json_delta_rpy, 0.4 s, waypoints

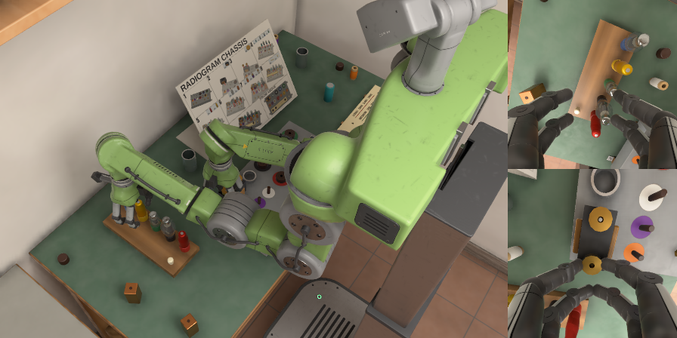R 429 75 125, 0 0 -100, -98 -20 0, 19, tips 18 -17 147, 18 17 146, -18 6 143, -18 -5 143. L 551 282 184, 0 -1 -100, 33 -94 0, 50, tips 18 33 147, 18 -33 147, -18 -33 147, -18 33 147. Base. Camera -115 659 1341, 35 -47 -81, -79 -61 1

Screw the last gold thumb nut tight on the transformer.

{"right": {"position": {"x": 14.6, "y": -5.2, "z": 0.0}, "rotation": {"roll": 0.0, "pitch": 0.1, "yaw": -51.9}, "grip": 0.03, "thumb": {"thumb_x": 0.5, "thumb_y": 8.4, "thumb_z": -3.0}, "index": {"index_x": 1.0, "index_y": -11.3, "index_z": -4.0}, "middle": {"middle_x": 0.0, "middle_y": -1.0, "middle_z": 0.0}, "ring": {"ring_x": 0.0, "ring_y": 1.3, "ring_z": -0.5}}, "left": {"position": {"x": -0.1, "y": -0.4, "z": 0.1}, "rotation": {"roll": 0.0, "pitch": 0.1, "yaw": 0.0}, "thumb": {"thumb_x": 0.0, "thumb_y": 0.4, "thumb_z": -0.3}, "index": {"index_x": 0.0, "index_y": -0.2, "index_z": 0.2}, "middle": {"middle_x": 0.0, "middle_y": -0.2, "middle_z": 0.2}, "ring": {"ring_x": 0.0, "ring_y": 0.2, "ring_z": 0.2}}}
